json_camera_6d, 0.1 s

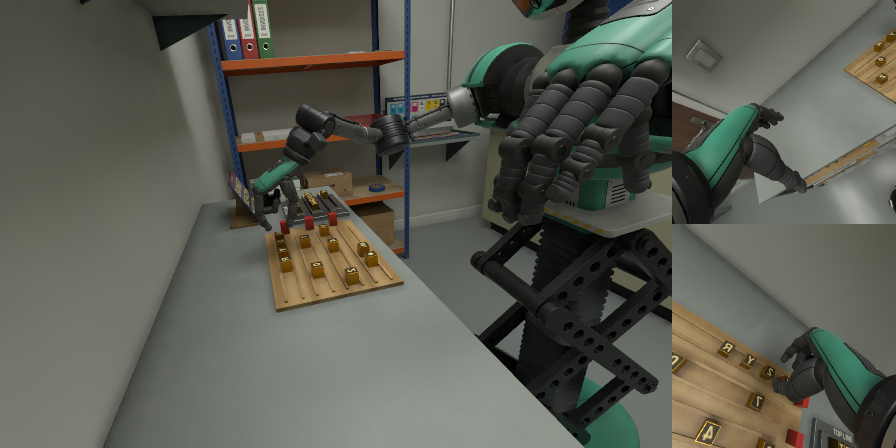R -121 -1 684, 8 92 38, -97 17 -20, 16, tips 15 25 124, 15 69 125, 6 43 74, -10 40 66, -22 39 59. L 183 -27 250, 8 92 38, 98 -15 15, 96, tips 15 12 123, 21 -106 124, 4 -106 125, -12 -107 122, -28 -104 102. Camera 317, -8 -92 -37
{"right": {"position": [-0.121, -0.001, 0.684], "rotation": [0.248, 0.350, -0.903, -0.965, 0.171, -0.199], "gripper": 0.016, "thumb": [0.015, 0.025, 0.124], "index": [0.015, 0.069, 0.125], "middle": [0.006, 0.043, 0.074], "ring": [-0.010, 0.040, 0.066], "little": [-0.022, 0.039, 0.059]}, "left": {"position": [0.183, -0.027, 0.250], "rotation": [-0.195, -0.357, 0.913, 0.977, -0.150, 0.151], "gripper": 0.096, "thumb": [0.015, 0.012, 0.123], "index": [0.021, -0.106, 0.124], "middle": [0.004, -0.106, 0.125], "ring": [-0.012, -0.107, 0.122], "little": [-0.028, -0.104, 0.102]}}

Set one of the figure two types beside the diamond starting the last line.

{"right": {"position": [-0.121, 0.006, 0.684], "rotation": [0.249, 0.347, -0.904, -0.965, 0.165, -0.202], "gripper": 0.016, "thumb": [0.015, 0.025, 0.124], "index": [0.015, 0.068, 0.125], "middle": [0.006, 0.043, 0.074], "ring": [-0.010, 0.040, 0.066], "little": [-0.021, 0.039, 0.059]}, "left": {"position": [0.184, -0.028, 0.251], "rotation": [-0.196, -0.357, 0.913, 0.977, -0.150, 0.151], "gripper": 0.096, "thumb": [0.015, 0.012, 0.123], "index": [0.021, -0.106, 0.124], "middle": [0.004, -0.106, 0.125], "ring": [-0.012, -0.107, 0.122], "little": [-0.028, -0.104, 0.102]}}
